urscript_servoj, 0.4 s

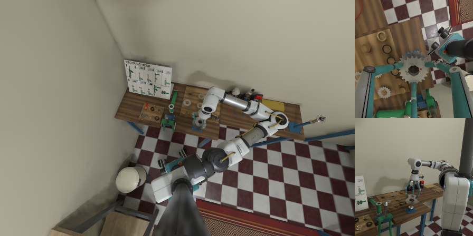R joints 107 89 -95 134 -86 95 127, 313 -318 916, 0 0 -100, -15 99 0, 70, tips 0 -41 199, 36 21 200, -36 21 199. Torso joints 285. Base. Camera 105 -33 1783, 33 -14 -93, -41 -91 0
servoj([1.8623, 1.5551, -1.6512, 2.3414, -1.4946, 1.6572, 2.2140])
rq_move(153)
set_thumb([0.000, -0.041, 0.199])
set_index([0.036, 0.021, 0.200])
set_middle([-0.036, 0.021, 0.199])
set_torso([0.285])
set_base([0.000, 0.000, 0.0000])

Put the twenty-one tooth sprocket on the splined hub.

servoj([1.8556, 1.5569, -1.6554, 2.3429, -1.5001, 1.6485, 2.2136])
rq_move(175)
set_thumb([0.000, -0.033, 0.198])
set_index([0.025, 0.015, 0.198])
set_middle([-0.025, 0.015, 0.197])
set_base([0.000, 0.000, 0.0003])
